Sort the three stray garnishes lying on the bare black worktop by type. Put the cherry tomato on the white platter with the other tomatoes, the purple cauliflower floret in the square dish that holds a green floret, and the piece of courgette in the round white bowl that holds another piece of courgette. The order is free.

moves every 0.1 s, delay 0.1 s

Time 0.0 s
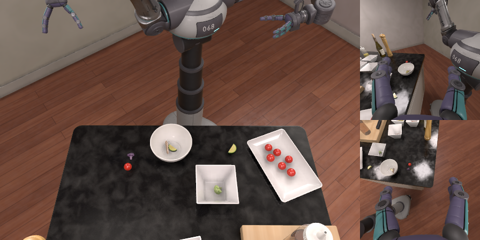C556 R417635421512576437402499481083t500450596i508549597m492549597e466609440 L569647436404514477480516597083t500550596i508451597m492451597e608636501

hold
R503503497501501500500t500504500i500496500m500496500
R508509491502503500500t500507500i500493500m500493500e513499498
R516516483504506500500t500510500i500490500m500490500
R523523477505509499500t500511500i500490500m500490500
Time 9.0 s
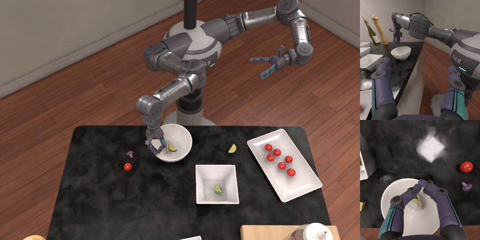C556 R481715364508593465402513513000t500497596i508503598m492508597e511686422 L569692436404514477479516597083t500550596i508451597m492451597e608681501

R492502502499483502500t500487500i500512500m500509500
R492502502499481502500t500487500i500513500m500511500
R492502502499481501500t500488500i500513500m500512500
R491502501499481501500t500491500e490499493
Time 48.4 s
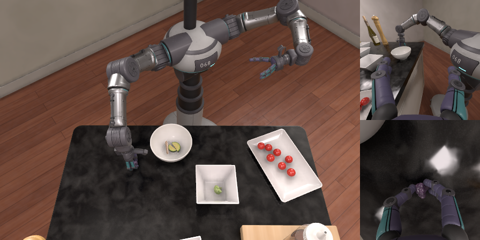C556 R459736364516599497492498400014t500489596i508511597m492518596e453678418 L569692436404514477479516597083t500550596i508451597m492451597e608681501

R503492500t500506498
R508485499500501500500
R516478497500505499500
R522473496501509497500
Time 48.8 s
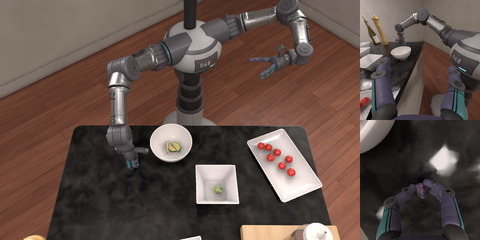C556 R461733363516599497491498400014t500489596i508510597m492518596e454676418 L569692436404514477479516597083t500550596i508451597m492451597e608681501

R524473495501513496500
R524476495501516495500
R524479495502517494500
R526481495502517494500
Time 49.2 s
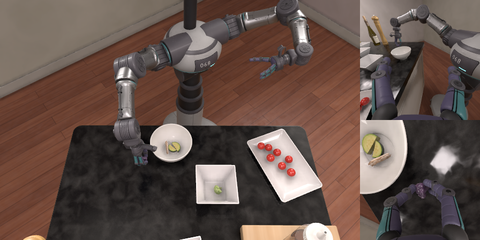C556 R471722361520598495473500404014t500489596i508510597m492518596e460673418 L569692436404514477479516597083t500550596i508451597m492451597e608681501

R528484495501517494500
R529487495501518494500
R530490494502518494500
R531492494502517495500
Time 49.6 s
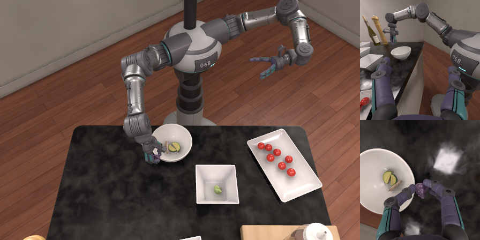C556 R483715359527596491450506414014t500489596i508510597m492518596e466672418 L569692436404514477479516597083t500550596i508451597m492451597e608681501

R531494494501517495500
R531496494501517494500
R531498494501517494500
R532499493501517494500
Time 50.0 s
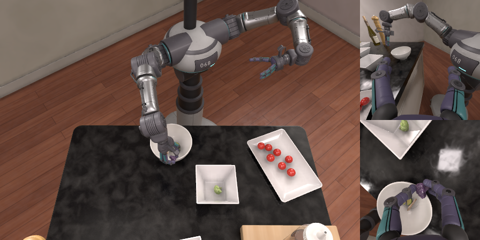C556 R496712356532594485430513429014t500489596i508510597m492518596e474672417 L569692436404514477479516597083t500550596i508451597m492451597e608681501

R532500494501517494500
R532500494502518495500t500505498i500494497
R532502494502518495500
R532503494501517494500
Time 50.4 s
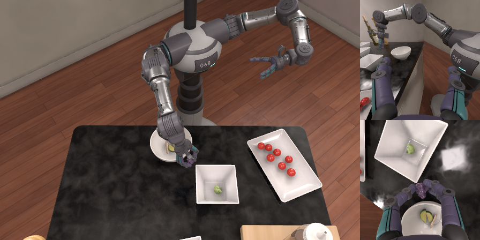C556 R510712352535591478416520450014t500489596i508510597m492518596e482674416 L569692436404514477479516597083t500550596i508451597m492451597e608681501

R531505494501517494500
R530507494501517495500
R525508495501515495500
R519509497501511496500t500504499i500499500m500497500
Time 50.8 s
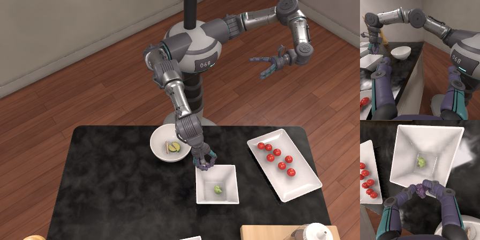C556 R523714349536589471408528473010t500491595i508508595m492517596e491679415 L569692436404514477479516597083t500550596i508451597m492451597e608681501

R509506498501506498500i500500501m500498500
R503502499t500499502i500502503m500499501
R500500500t500501502i500499502m500497501
Ri500498501m500496500
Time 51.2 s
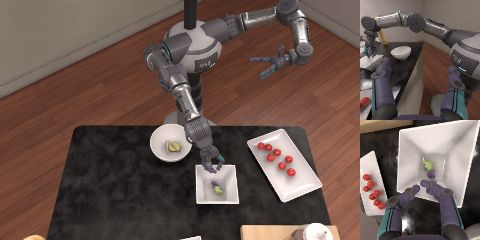C556 R528717348536588468407532483004t500494594i508506596m492514596e494682414 L569692435404514477479516597083t500550596i508451597m492451597e608681501

Rt500504500i500495500m500495500
Rm500495500
Rt500503500m500495500
R500502500499501502500t500494500i500506500m500499500
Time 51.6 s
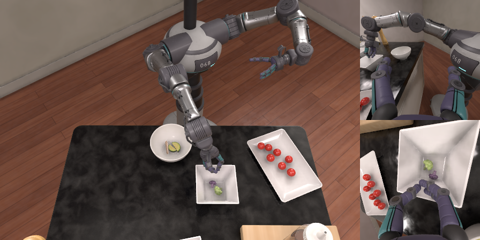C556 R529717348536588468407532483000t500496596i508504597m492510597e494682414 L569692435404514477479516597083t500550596i508451597m492451597e608681501

R499506498498504505500t500490500i500509500m500504500
R499510497498506508500t500487500i500512500m500509500
R499512497497506510500t500487500i500513500m500511500
R499512497497506510500t500490500i500511500m500510500
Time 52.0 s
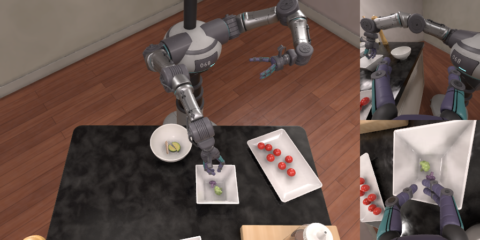C556 R528719347528589465404525487010t500489596i508510597m492511597e497683415 L569692436404514477479516597083t500550596i508451597m492451597e608681501

R499512497497506509500i500507500
R499512497497506509500
R499512497497506509500
R500512497497505507500
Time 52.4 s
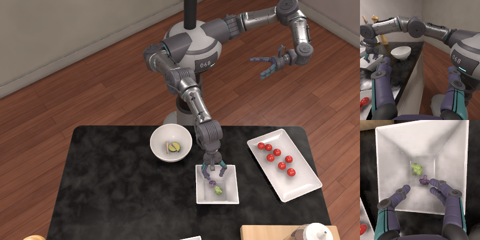C556 R527725346512591459401511495030t500479596i508520597m492520597e501687415 L569692435404514477479516597083t500550596i508451597m492451597e608681501

R499512497499503504500
R499512498
R499512498500500500500
R500511498
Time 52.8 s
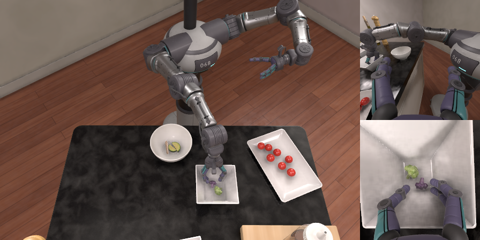C556 R527730345504590457400504500031t500479596i508521597m492521597e503692414 L569692435404514477479516597083t500550596i508451597m492451597e608681501

R500510498
R500508499
hold
hold
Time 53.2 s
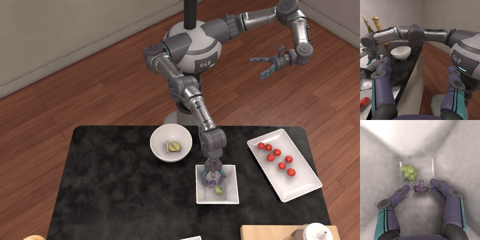C556 R527734344504590457400504500030t500479596i508521597m492521597e503695413 L569692435404514477479516597083t500550596i508451597m492451597e608681501

hold
R499502500
R499504500
hold
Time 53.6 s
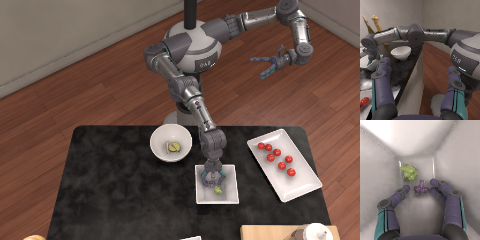C556 R527735344504590457400504500030t500479596i508521597m492521597e503695413 L569692436404514477479516597083t500550596i508451597m492451597e608681501

hold
hold
Rt500503500i500496500m500497500
Rt500505500i500495500m500495500
Rt500505500i500495500
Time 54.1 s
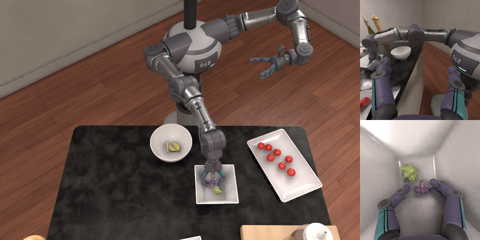C556 R527736344504590457400504500028t500480596i508519597m492520597e503695413 L569692435404514477479516597083t500550596i508451597m492451597e608681501

Rt500505500i500494500m500495500
Rt500505500i500494500m500495500
Rt500500499i500494500m500499500
Rt500499500i500494500
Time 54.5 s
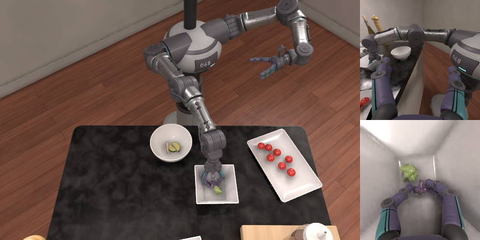C556 R527736344504590457400504500019t500484596i508513597m492517597e503695413 L569692436404514477479516597083t500550596i508451597m492451597e608681501

Ri500494500
Ri500494500
Ri500494500
Rt500502499i500495499
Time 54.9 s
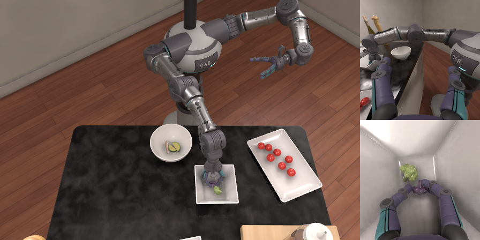C556 R527736344504590457400504500018t500482596i508507597m492517597e503695413 L569692436404514477479516597083t500550596i508451597m492451597e608681501

R500500500t500506498i500496498m500495499
hold
hold
R500499500
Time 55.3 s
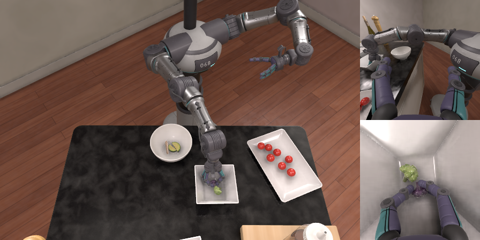C556 R527736344504590457400504500012t500485595i508502596m492515597e503695413 L569692435404514477479516597083t500550596i508451597m492451597e608681501

R500498501m500496499
R500497501
R500496501
R500495501t500502500
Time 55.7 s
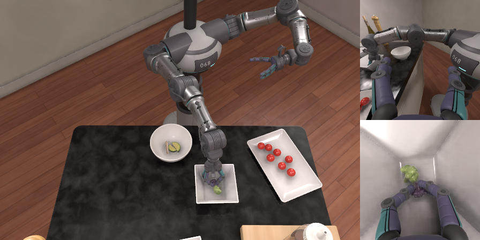C556 R527735344504590457400504500010t500486595i508502596m492514597e503694413 L569692436404514477479516597083t500550596i508451597m492451597e608681501

R500495501
R500494501t500502500i500499500
R499494501t500502500m500498500
hold
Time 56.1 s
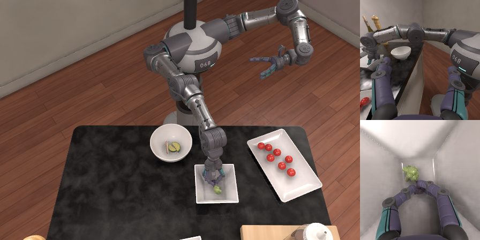C556 R527733344504590457400504500007t500488595i508502596m492512596e503693414 L569692435404514477479516597083t500550596i508451597m492451597e608681501

R500499500t500499501i500501501m500501501
Rt500502501i500500501m500498501
Rt500503501m500496501
Rt500504500m500495500
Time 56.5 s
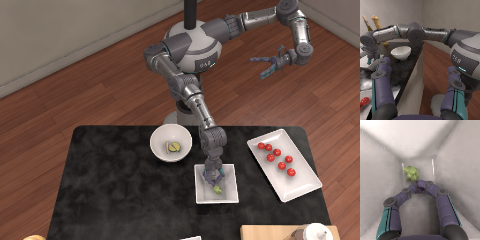C556 R527732344504590457400504500005t500489596i508502596m492511597e503693414 L569692435404514477479516597083t500550596i508451597m492451597e608681501

Rt500505500m500494500
Rt500505500m500494499
Rt500504500m500494500
Rt500501499i500499499m500498499
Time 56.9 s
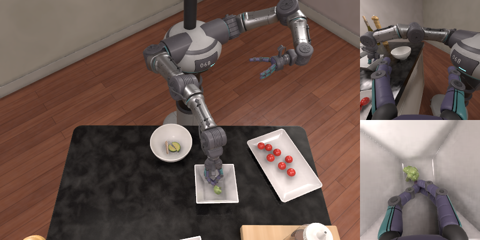C556 R527732344504590457400504500000t500495596i508502597m492504597e503693414 L569692435404514477479516597083t500550596i508451597m492451597e608681501

Rt500504498i500496499m500497499
R500493502t500500499i500501499m500502499
R500485504t500490501i500512501m500511501
R500474507t500482501i500520501m500519501
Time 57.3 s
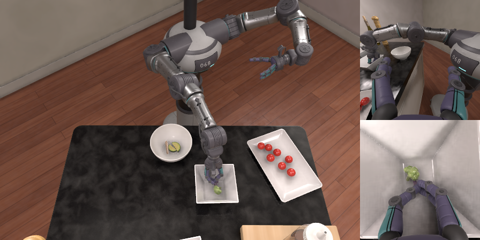C556 R527731345504590457400504500000t500495595i508502596m492503596e503692414 L569692435404514477479516597083t500550596i508451597m492451597e608681501

R499465510t500482500i500520500m500519500
R495458516t500488500
R491454522
R487456527t500498500i500503500
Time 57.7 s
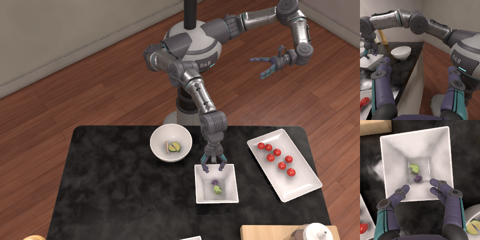C556 R526715350504590457400504500033t500477596i508521597m492522597e503681419 L569692435404514477479516597083t500550596i508451597m492451597e608681501

R484462529m500501500
R485471525
R489479518
R494489510
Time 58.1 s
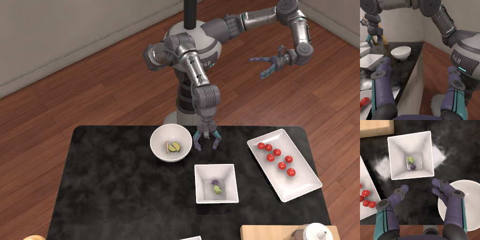C556 R520700361504590457400504500036t500476596i508523597m492523596e500665431 L569692436404514477479516597083t500550596i508451597m492451597e608681501

R498496504
hold
hold
hold
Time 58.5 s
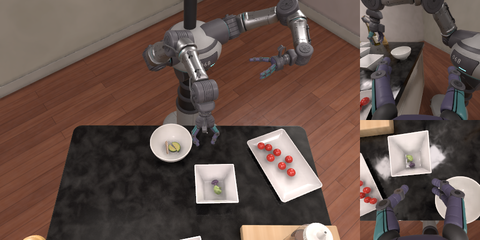C556 R519698363504590457400504500036t500476596i508523597m492523596e499662434 L569692436404514477479516597083t500550596i508451597m492451597e608681501

hold
hold
hold
hold
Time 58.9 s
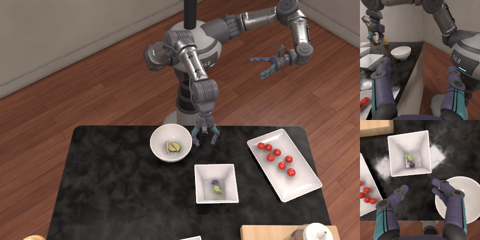C556 R519699363504590457400504500036t500476596i508523597m492523596e499662434 L569692436404514477479516597083t500550596i508451597m492451597e608681501

hold
hold
hold
hold
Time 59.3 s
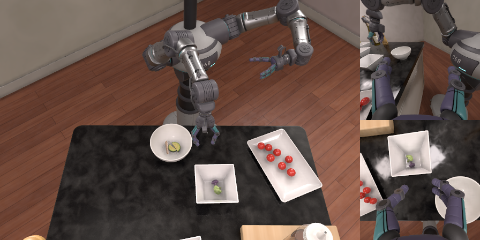C556 R519699363504590457400504500036t500476596i508523597m492523596e499662434 L569692436404514477479516597083t500550596i508451597m492451597e608681501

done
